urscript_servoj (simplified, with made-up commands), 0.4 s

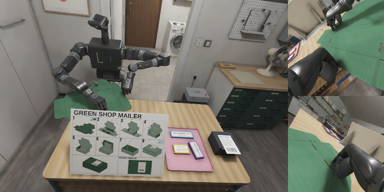R joints 81 16 -69 73 78 -32 -11, 649 99 873, 26 43 -86, 46 73 50, 0, tips 21 44 80, 17 47 124, 6 44 74, -10 40 66, -22 39 59. L joints 117 70 -110 136 58 -59 67, 433 206 858, 2 -10 -100, -98 20 -4, 0, tips 21 -44 81, 17 -46 124, 6 -44 74, -10 -40 67, -22 -38 59. Torso joints 178. Base. Camera 1358 278 1564, -79 8 -61, 2 99 10
right: servoj([1.4059, 0.2800, -1.2045, 1.2818, 1.3631, -0.5588, -0.1936])
right: rq_move(255)
right: set_thumb([0.021, 0.044, 0.080])
right: set_index([0.017, 0.047, 0.124])
right: set_middle([0.006, 0.044, 0.074])
right: set_ring([-0.010, 0.040, 0.066])
right: set_little([-0.022, 0.039, 0.059])
left: servoj([2.0458, 1.2179, -1.9152, 2.3791, 1.0191, -1.0289, 1.1663])
left: rq_move(255)
left: set_thumb([0.021, -0.044, 0.081])
left: set_index([0.017, -0.046, 0.124])
left: set_middle([0.006, -0.044, 0.074])
left: set_ring([-0.010, -0.040, 0.067])
left: set_little([-0.022, -0.038, 0.059])
set_torso([0.178])
set_base([0.000, 0.000, 0.0000])

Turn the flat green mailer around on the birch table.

right: servoj([1.3999, 0.2767, -1.2083, 1.2739, 1.3640, -0.5573, -0.1996])
right: set_index([0.016, 0.050, 0.125])
right: set_middle([0.006, 0.043, 0.074])
left: servoj([2.0345, 0.9926, -1.8982, 2.4355, 0.9600, -1.1446, 1.4362])
left: set_index([0.016, -0.052, 0.125])
set_torso([0.180])
set_base([0.000, 0.000, 0.0001])
